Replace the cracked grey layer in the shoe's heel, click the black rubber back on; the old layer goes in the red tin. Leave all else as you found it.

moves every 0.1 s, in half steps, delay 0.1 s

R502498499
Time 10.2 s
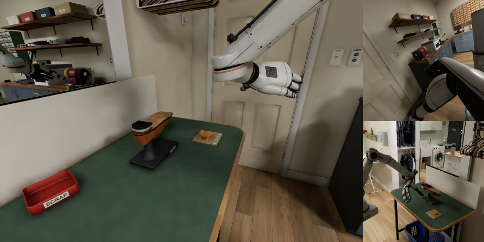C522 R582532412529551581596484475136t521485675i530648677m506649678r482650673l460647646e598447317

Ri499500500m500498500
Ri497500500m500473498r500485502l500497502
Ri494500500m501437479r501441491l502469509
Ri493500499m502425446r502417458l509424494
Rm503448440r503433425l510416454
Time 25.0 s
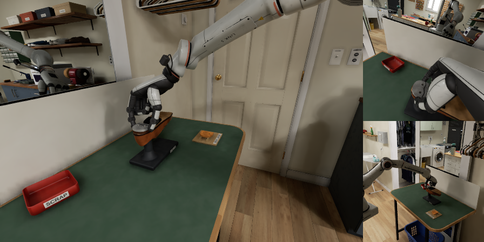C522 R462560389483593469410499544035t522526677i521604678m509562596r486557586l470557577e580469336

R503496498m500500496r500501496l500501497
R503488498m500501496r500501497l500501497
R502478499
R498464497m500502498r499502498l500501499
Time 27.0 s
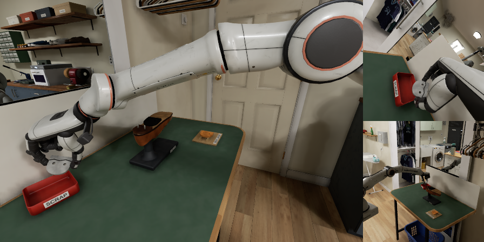C522 R401576352470592525405473484037t522526677i522604678m509564589r486560580l469560572e548507316

R478526485508496507500
R491516496
hold
R501502502
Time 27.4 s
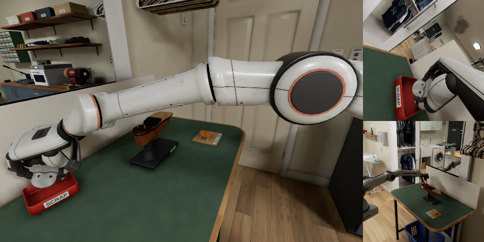C522 R396582349466589530406472479037t522526677i522604678m509564589r486560580l469560572e547514315

hold
hold
hold
hold
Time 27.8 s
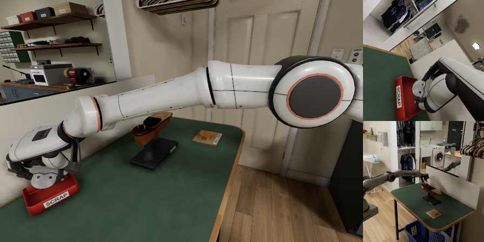C522 R395582349466589529407471479037t522526677i522604678m509564589r486560580l469560572e547515315

Rt502513498r500501499
hold
hold
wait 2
R504496500
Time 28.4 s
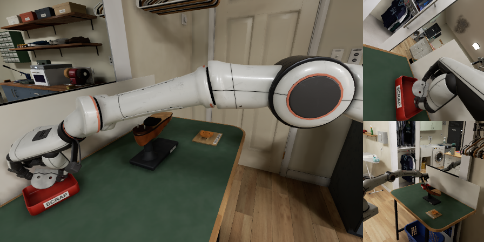C522 R395582349466589529407471479037t523526677i522604678m509564589r486561579l469560572e547515315

R505496501
hold
hold
hold
R505510501
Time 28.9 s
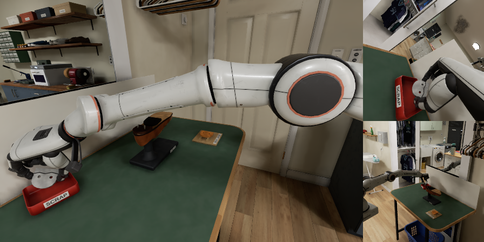C522 R396582349466589529407471479037t523526677i522604678m509564589r486561579l469560572e547514315

R506522503
R507530505
R505528504
R503522501
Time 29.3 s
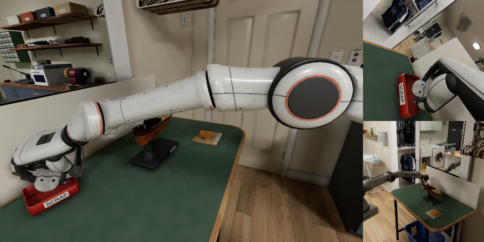C522 R396587350466589529406471479037t523526677i522604678m509564589r486561579l469560572e547517316

R502516499
R503508498
R504502500t500510499i500490499
Rt500503500i500497500
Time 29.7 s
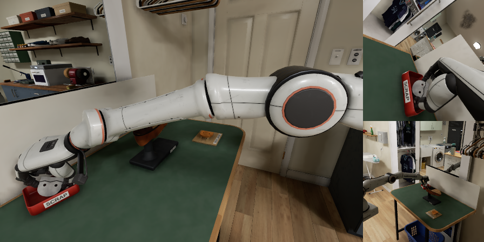C522 R396591350466589529406471479037t523526677i522604678m509564589r486561579l469560572e546519316

Rt500499500i500501500
Rt500499500i501501500
Rt500498500i500502500
Rt500498500i500502500
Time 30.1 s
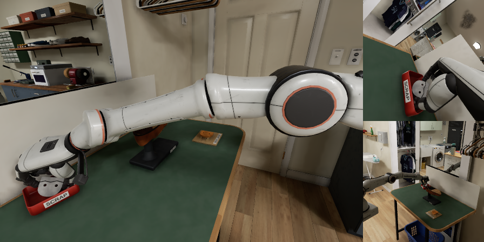C522 R396591350466589530407471479040t522525677i522606678m509564589r486561579l469560572e546519316

Rt500497500i500503500
Rt500499500m500499505r500499502l501498503
Rt499500500m500499508r500499505l501497504
Rm500500508r500496507l501497508
